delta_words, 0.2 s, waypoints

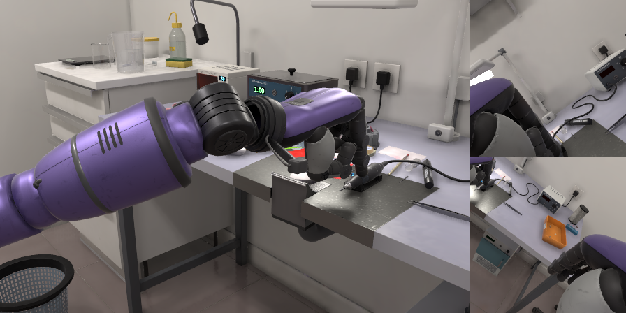R 191 169 210, 0 100 0, 76 0 65, 168, tips 26 -18 216, 37 182 218, 7 183 219, -22 184 213, -49 181 180. L 237 309 810, 50 78 36, -62 62 -48, 0, tips 37 -77 140, 30 -85 218, 10 -76 130, -18 -70 116, -39 -68 104. Camera 352, 0 33 94, 100 1 0

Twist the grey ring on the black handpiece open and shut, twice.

R away 2 L left 9 down 15 away 13 tipleft 2t500500500i500501500m500500500r500500500l500500500
